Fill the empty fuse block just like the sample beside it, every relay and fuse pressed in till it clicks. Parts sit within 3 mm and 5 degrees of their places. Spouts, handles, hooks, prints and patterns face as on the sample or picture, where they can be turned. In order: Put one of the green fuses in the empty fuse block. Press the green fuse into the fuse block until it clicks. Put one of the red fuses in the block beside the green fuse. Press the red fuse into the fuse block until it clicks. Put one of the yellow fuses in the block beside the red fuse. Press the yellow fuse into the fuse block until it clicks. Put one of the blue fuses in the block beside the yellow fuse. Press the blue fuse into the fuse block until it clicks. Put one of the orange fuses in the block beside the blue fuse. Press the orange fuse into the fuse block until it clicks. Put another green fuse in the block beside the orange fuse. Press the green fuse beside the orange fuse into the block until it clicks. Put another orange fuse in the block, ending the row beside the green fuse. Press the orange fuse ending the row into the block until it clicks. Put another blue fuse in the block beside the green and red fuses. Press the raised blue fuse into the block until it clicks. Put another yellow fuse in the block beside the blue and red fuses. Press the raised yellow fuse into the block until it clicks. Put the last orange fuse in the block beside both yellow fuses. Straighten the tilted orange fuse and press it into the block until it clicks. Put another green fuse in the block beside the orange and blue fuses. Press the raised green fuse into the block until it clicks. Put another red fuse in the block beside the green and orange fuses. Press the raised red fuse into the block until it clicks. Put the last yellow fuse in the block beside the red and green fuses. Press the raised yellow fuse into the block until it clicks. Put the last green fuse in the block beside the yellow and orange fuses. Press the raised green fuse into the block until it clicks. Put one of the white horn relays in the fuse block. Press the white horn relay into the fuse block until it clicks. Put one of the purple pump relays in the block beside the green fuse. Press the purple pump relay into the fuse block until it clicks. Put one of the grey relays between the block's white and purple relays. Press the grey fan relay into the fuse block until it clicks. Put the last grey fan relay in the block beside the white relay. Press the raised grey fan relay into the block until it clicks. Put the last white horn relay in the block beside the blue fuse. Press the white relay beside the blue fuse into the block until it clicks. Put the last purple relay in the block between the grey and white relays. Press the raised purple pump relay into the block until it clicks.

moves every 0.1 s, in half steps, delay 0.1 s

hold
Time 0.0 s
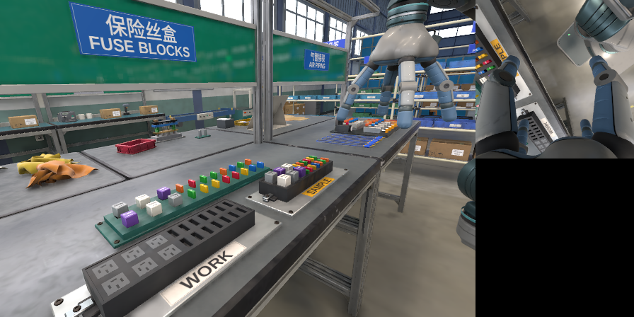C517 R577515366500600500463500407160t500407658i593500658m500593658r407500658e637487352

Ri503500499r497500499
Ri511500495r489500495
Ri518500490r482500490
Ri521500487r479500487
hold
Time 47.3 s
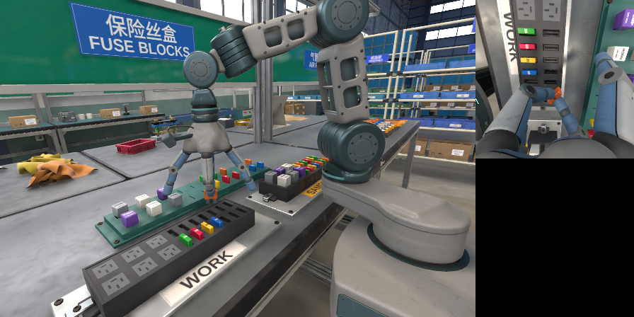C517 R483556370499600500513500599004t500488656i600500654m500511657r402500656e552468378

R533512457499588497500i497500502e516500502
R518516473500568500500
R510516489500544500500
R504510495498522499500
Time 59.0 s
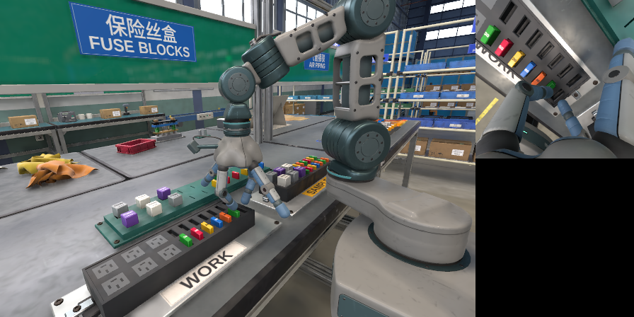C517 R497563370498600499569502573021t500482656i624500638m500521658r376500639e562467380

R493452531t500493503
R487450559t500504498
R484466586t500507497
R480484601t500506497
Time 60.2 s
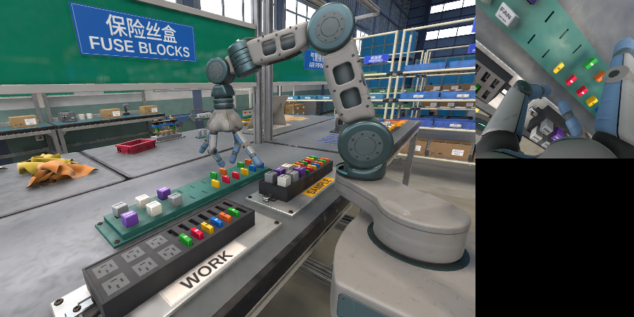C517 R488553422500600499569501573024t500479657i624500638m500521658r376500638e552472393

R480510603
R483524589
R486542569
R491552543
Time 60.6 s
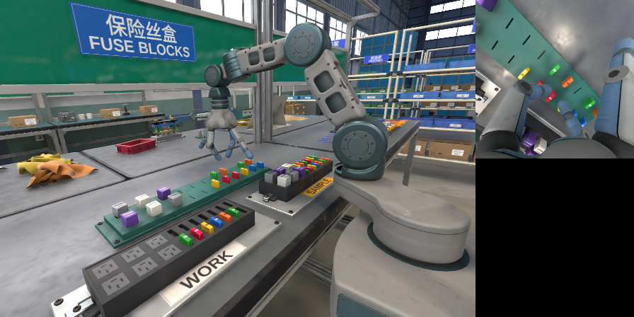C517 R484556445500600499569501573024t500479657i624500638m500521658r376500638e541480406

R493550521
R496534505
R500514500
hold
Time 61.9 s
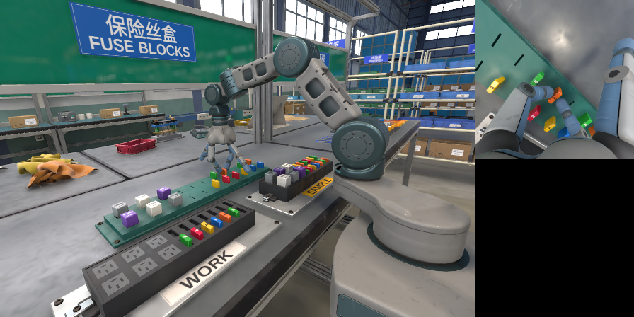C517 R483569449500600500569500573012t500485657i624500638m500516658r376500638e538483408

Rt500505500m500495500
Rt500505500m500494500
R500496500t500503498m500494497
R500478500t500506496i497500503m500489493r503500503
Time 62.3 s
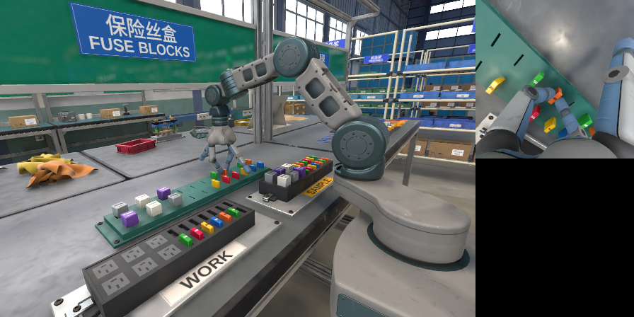C517 R483569449500600500569500573006t500488659i624500638m500513659r376500638e538483408

R501458496t500509493i493500506m500484489r507500506
R506444479i493500506m500485491r507500506
R510444455t500510495i493500505r507500505
R513458422i493500505r507500505e538470459
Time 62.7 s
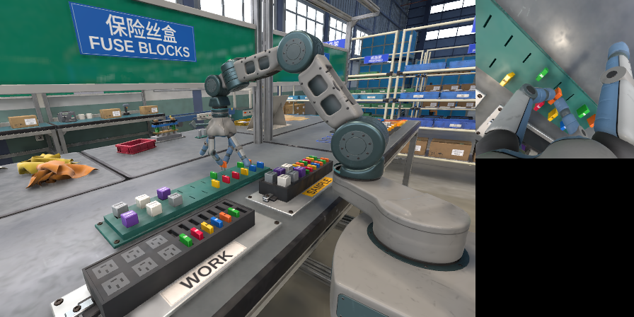C517 R484559445499600500569500572004t500488656i617500644m500512657r384500645e542478404

R520476399i493500505r507500505
R523490389i493500505r507500505
R524496387i493500505m500485492r507500505
R522500387i493500504r507500504
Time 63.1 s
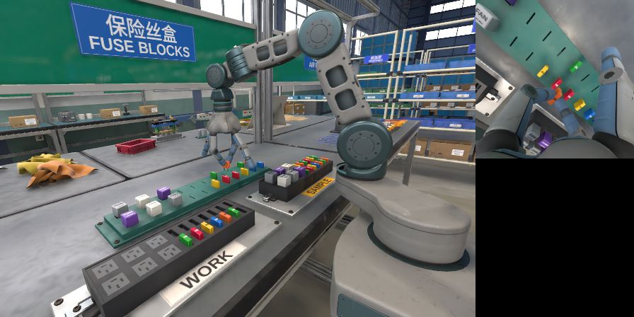C517 R488555423499600501569500572004t500489657i608500650m500512657r392500651e552472393

R522500387
R522500387i496500502
R522500387i495500502r504500502
R522500387i495500502r505500502
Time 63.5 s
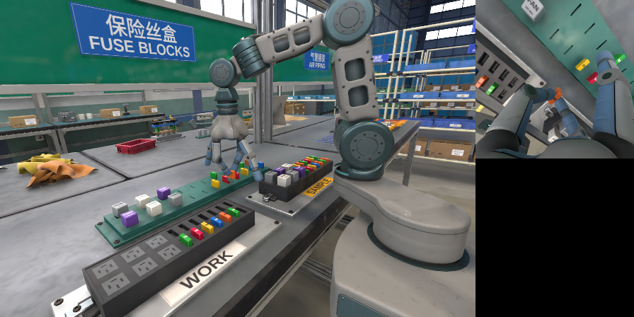C517 R492555402499600501569500572004t500489657i603500653m500512657r397500653e558469386

R522502387i495500502
R522506391r504500502
R521508401
R513516430
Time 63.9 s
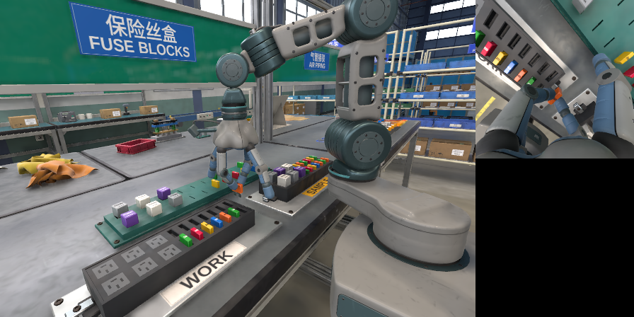C517 R497556376499600501569500572004t500489657i598500655m500512657r402500656e565467381

R505522462
R503516486
hold
hold
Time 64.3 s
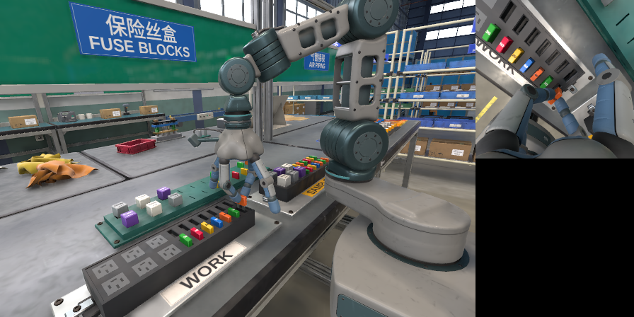C517 R498559371500600500569500573004t500489657i598500655m500512657r403500656e564467381

hold
hold
R498514499
R498526499501500498500
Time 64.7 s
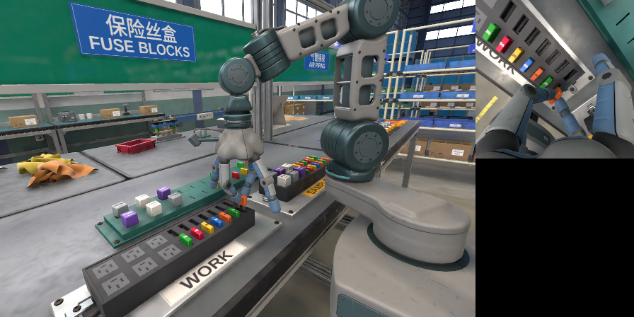C517 R498560371500600500569500573004t500489657i598500655m500512657r403500656e564467381

R500530500
R501526503
R502516501
R500508500
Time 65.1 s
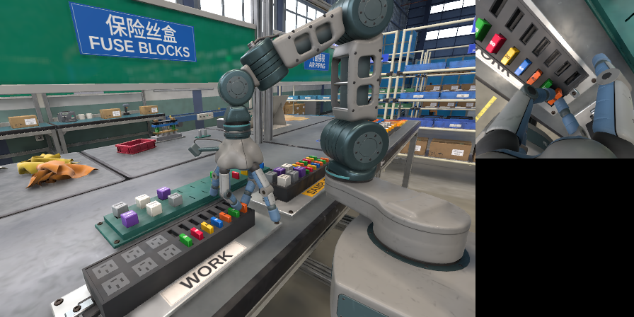C517 R498565371501600500569499573004t500489657i598500655m500512657r403500656e561467380

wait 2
R500502500t500504498m500492496
R500500500t500501500m500501500
R500498500t500498500m500502500
R500494500t500496500m500504500
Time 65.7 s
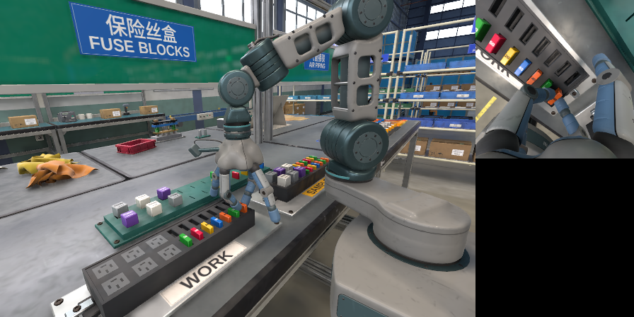C517 R498565371501600500569499573006t500488657i598500655m500514658r403500656e561467380

R501486503t500491500i508500496m500507500r492500496
R504478506t500490500i514500492m500507500r485500492
R515480516t500494500i515500491r483500490
R523486525499500502500i516500489m500502500r486500491
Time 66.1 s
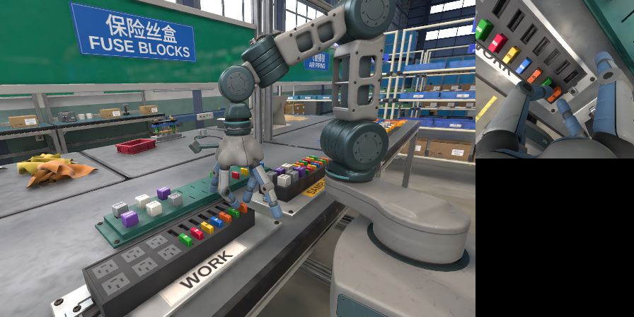C517 R498562372501600500569499573020t500480657i604500652m500519658r396500653e563467380

R518496519i513500491r491500493
R506506506i510500493r493500494
R500516500r494500495
R500520500i503500498r494500495
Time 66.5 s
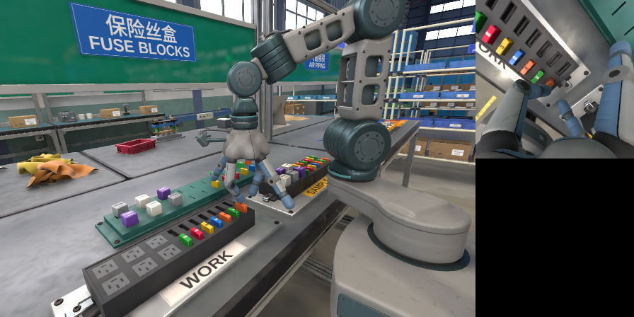C517 R501562375500600500569500573024t500478657i622500640m500521658r381500643e567467381

R502526501t500499502
R502532501
Rt500498503
Rt500494504
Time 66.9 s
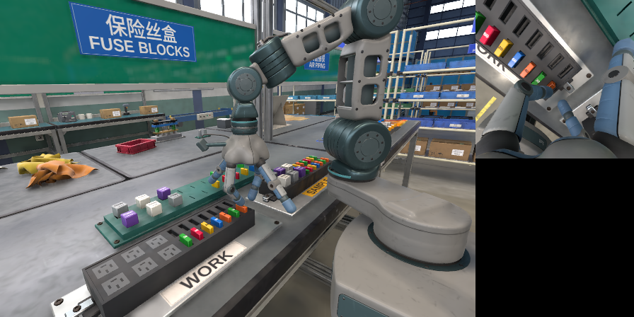C517 R501564374498600499569502573019t500484655i624500639m500521658r376500639e567467381

R506522506t500492505
Rt500491505
Rt500490505
R504512506t500490505
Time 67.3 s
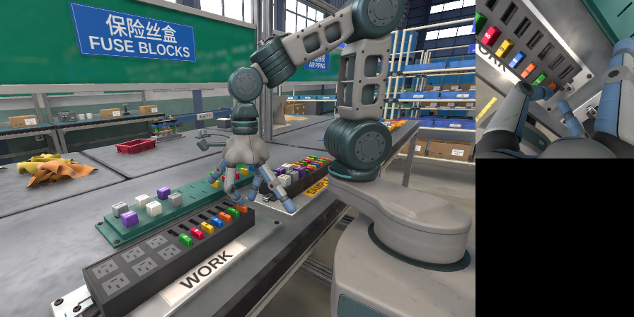C517 R501563374498600499568503573019t500483655i624500639m500521658r376500638e567467381

R504492506t500489505
R503470516t500490505
R503452533t500495502
R508452560501500498500t500504498
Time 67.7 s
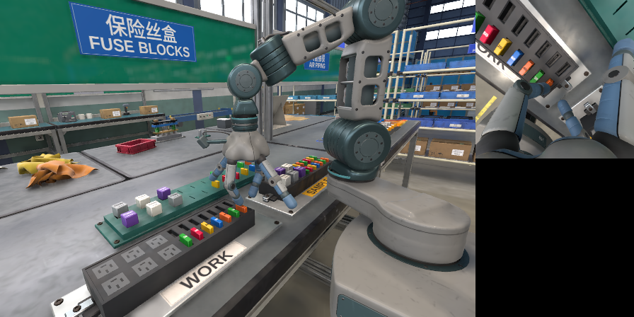C517 R501561376499600499569501573029t500473660i624500639m500521658r376500638e568467382

R509466586499500497500t500506497
R509484603499500496500e498500516
R511494610499500496500
R513500611499500497500t500501499
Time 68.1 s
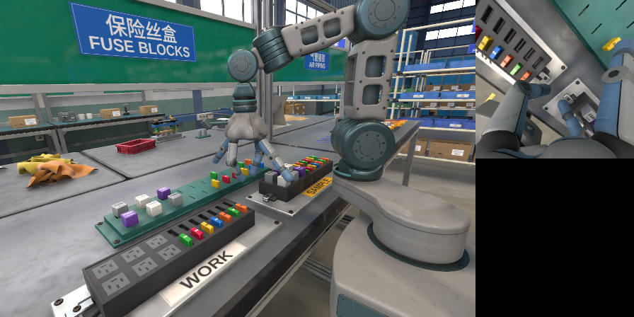C517 R503553393501600499569500573025t500477658i624500638m500521658r376500638e571467383

R510500608499502497500
R510502608499502497500
R511500610499500497500
R511500610499500497500
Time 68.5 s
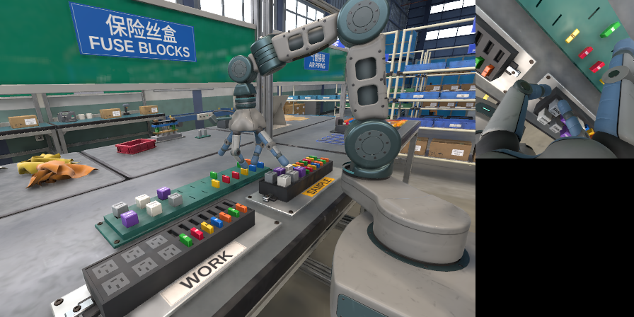C517 R506553416503600497569500572024t500478657i624500638m500521658r376500638e567468389

R512500608499500497500
R511504606
R511510606499500497500
R509524593
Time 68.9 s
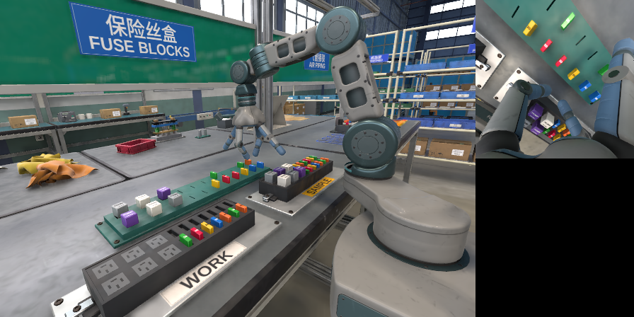C517 R509553439505600495569500573024t500478657i624500638m500521658r376500638e561472399

R506544572
R503552546
R501550522
R500534506
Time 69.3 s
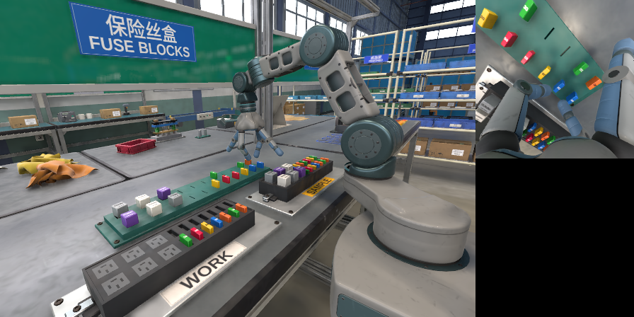C517 R511561455506600493569501573024t500478657i624500638m500521658r376500638e555477409

R500516500
hold
hold
hold
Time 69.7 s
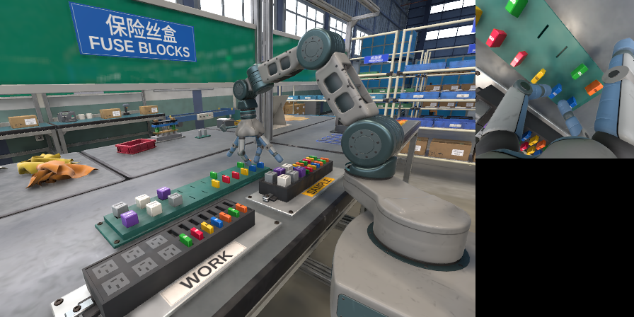C517 R511565456506600494569500573024t500478657i624500638m500521658r376500638e554478410

hold
R498512499t500504500m500495500
R498522499
R500520500t500504500m500495500
R500512500t500504500m500494500
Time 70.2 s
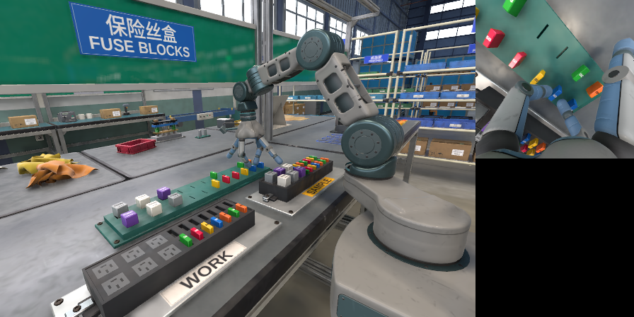C517 R510568456506600494569500573017t500482657i624500638m500518658r376500638e553479411

Rt500504500m500495500
Rt500504500m500494500
Rt500505500m500494500
R501494498t500501500m500498499
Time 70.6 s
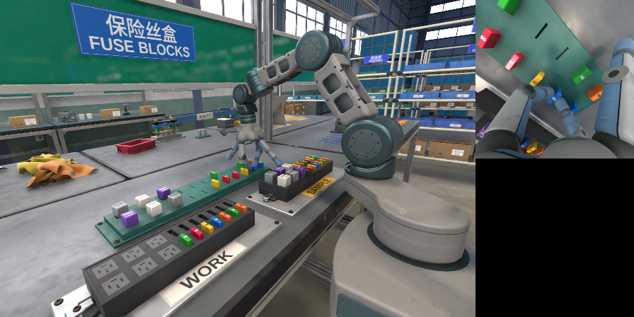C517 R510569456506600494569500573008t500486657i624500638m500513658r376500638e553479411

R501478498t500503497i499500501m500493495r501500501e509500499
R499458496t500507495i496500504m500487491r504500504
R492444480t500510495i493500506m500484491r507500506
R479444458i493500506m500486492r507500506
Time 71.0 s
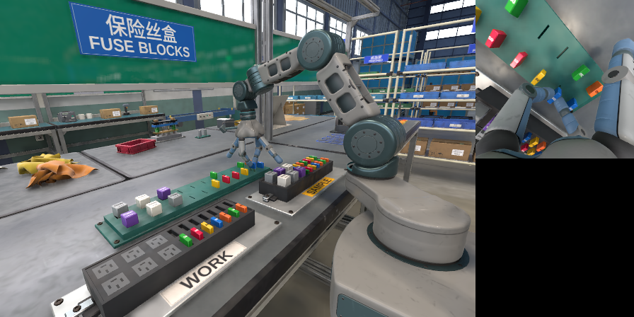C517 R511563455506600494569500572005t500487656i621500641m500511657r378500640e555477409

R466458428t500509496i493500505r507500505
R459476408i493500505r507500505
R454490398i493500505r507500505
R451498395i493500505r507500505
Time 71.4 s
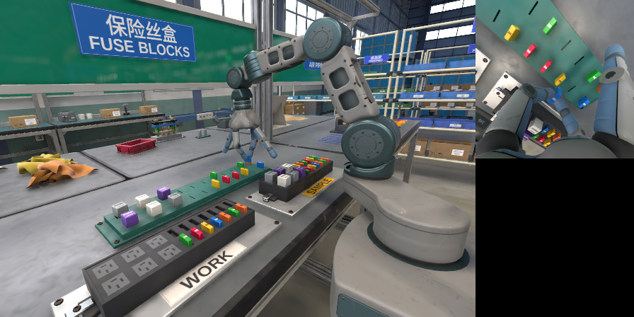C517 R503556439506600495569500573004t500487657i613500647m500511657r387500647e555473400

R453500396i493500505r507500505
R453500396
R453500396i499500501r502500501
R453500396498500499500i503500498r498500499e480498474
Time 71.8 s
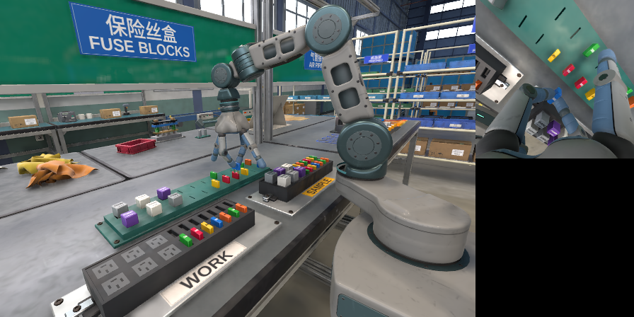C517 R494555420506600495569500573004t500487657i606500652m500511657r394500652e553471393

R453500396e477500477
R453500396r500500499
R453500396r499500499
R453500396r501500500
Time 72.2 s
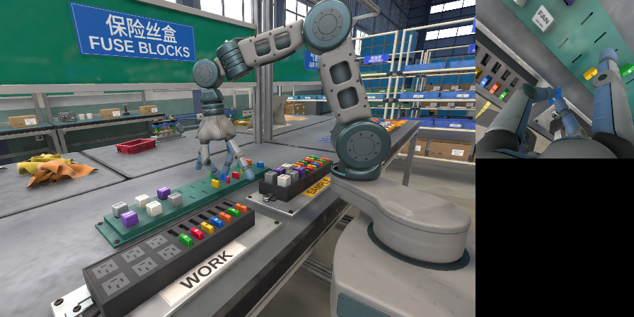C517 R482556395506600494569500572004t500487657i608500651m500511657r393500652e545471386

R453500396r505500503
R453500396
R453500396
R452500398
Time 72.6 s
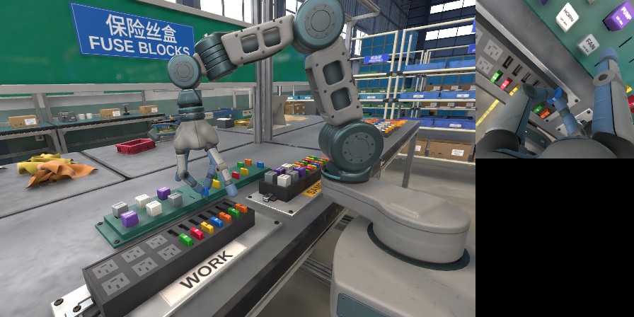C517 R472556373507600494569500572004t500487657i609500651m500511657r397500654e536471378

R454504403
R458508410
R472516437
R484522467
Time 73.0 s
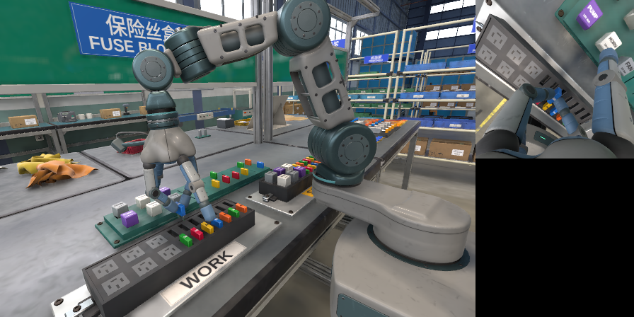C517 R464556355507600494569500572004t500487657i609500651m500511657r398500654e528473371

R495514490
hold
R500500500
hold
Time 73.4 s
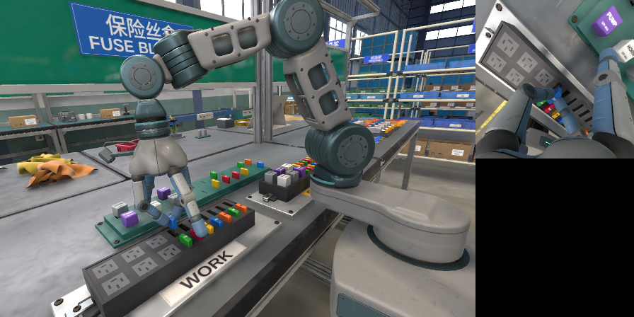C517 R462559350506600494569500572004t500487657i609500651m500511657r398500654e525474369

hold
R502514501501500503500
R504528501502500505500e508506503
R506532502
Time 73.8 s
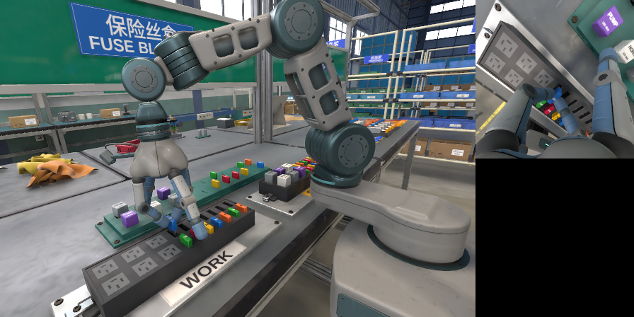C517 R462561350505600495569500572004t500487657i609500650m500511657r398500654e525474369

R503526503
R500516500
R500510500500500500500
hold
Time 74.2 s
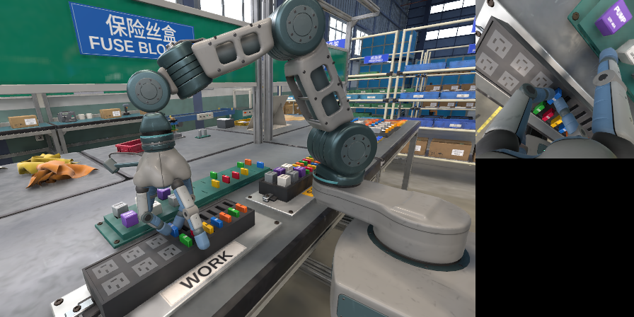C517 R462565350504600495569501573004t500488657i609500650m500511657r398500654e525475369

hold
R500504500t500504498m500493497
R500502500t500499500m500501500
R500500500t500498500m500502500
R502496501t500496500m500504500
R501488503t500492500i504500497m500509500r494500496
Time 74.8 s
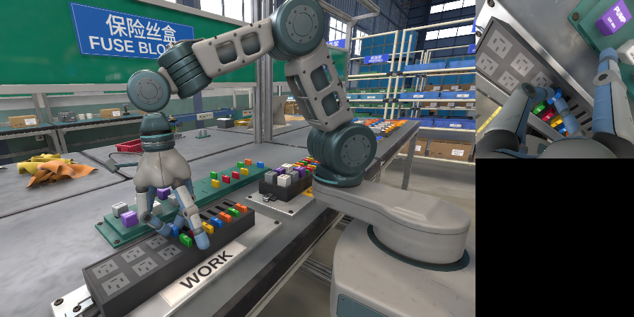C517 R462565351504600495569501573009t500485657i609500650m500513657r398500654e526475369

R504478506i507500495r487500492
R516476514505500504500t500496500r483500488
R524482521510500508500i506500495
R519494518508500507500t500500501i506500495r492500493
